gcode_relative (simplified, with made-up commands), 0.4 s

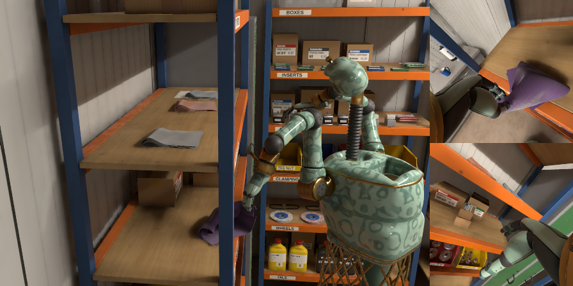R 307 24 1410, 19 29 -94, 92 29 27, 79, tips 13 -6 105, 18 85 105, 3 85 105. L 114 437 1273, 32 -15 -94, 36 -90 27, 0, tips 14 -35 102, 18 -48 104, 4 -48 104. Camera -743 1250 1856, 74 -59 -31, -62 -78 -1

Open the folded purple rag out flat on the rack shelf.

T1 G91 G1 X13.7 Y2.6 Z-25.7 A7.5 B-7.6 C9.8 S70.9
T1 M100 (thumb) 0.1 2.4 -0.3
T1 M100 (index) -0.1 -2.8 -0.5
T1 M100 (middle) 0.0 -2.6 0.0
T2 G91 G1 X-8.2 Y-6.4 Z21.2 A-2.0 B0.1 C-17.0 S0.0
